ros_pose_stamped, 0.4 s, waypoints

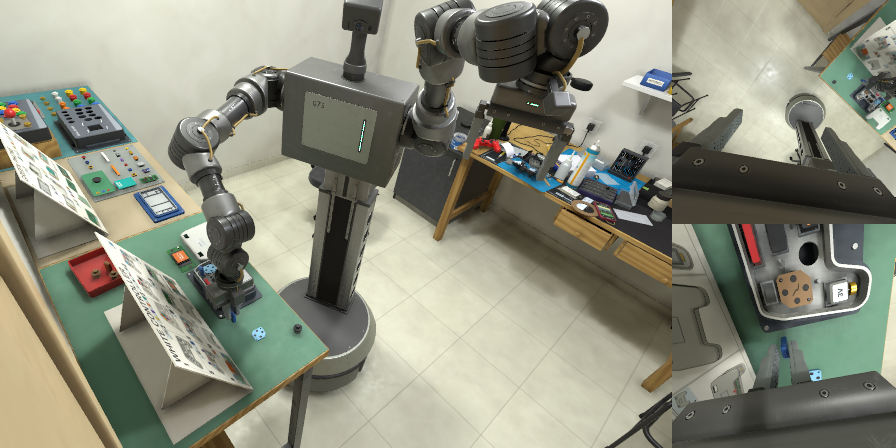R 578 -76 36, 0 0 -100, -89 45 0, 15. L 481 411 617, 0 0 -100, 0 -100 0, 110. Camera 1126 328 914, -74 -21 -63, -37 92 12
right_pose: {position: {x: 0.5776, y: -0.0759, z: 0.0358}, orientation: {x: -0.525, y: 0.851, z: 0.000, w: 0.001}}
right_gripper: {position: 0.0151}
left_pose: {position: {x: 0.4810, y: 0.4113, z: 0.6168}, orientation: {x: -1.000, y: 0.000, z: 0.000, w: 0.000}}
left_gripper: {position: 0.1100}

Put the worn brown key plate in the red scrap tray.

right_pose: {position: {x: 0.5778, y: -0.0754, z: 0.0357}, orientation: {x: -0.525, y: 0.851, z: 0.000, w: 0.001}}
right_gripper: {position: 0.0433}
left_pose: {position: {x: 0.4813, y: 0.4118, z: 0.6165}, orientation: {x: -1.000, y: 0.000, z: 0.000, w: 0.000}}
